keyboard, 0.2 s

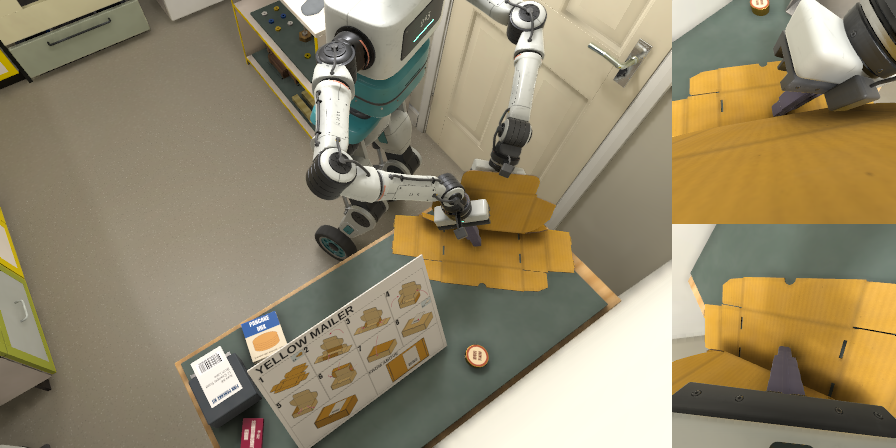R 350 1133 574, 45 89 -6, -88 46 11, 0. L 357 1106 622, -20 88 -44, -97 -12 19, 3. Base. Camera 1961, -2 87 49, 100 3 0

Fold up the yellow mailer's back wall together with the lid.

L> d3 r31 w25 z3
